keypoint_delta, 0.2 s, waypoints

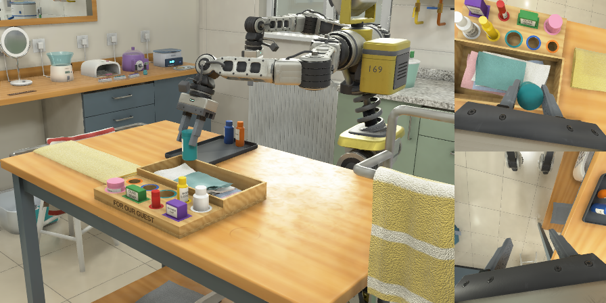R 103 370 2030, 0 100 -1, -29 -1 -96, 75. L -107 421 1403, -28 92 -27, -69 0 72, 41. Base. Camera 553, 0 31 95, 100 -1 0

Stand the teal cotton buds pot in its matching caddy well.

R500500500 L487500463504500496499500503 B500500500
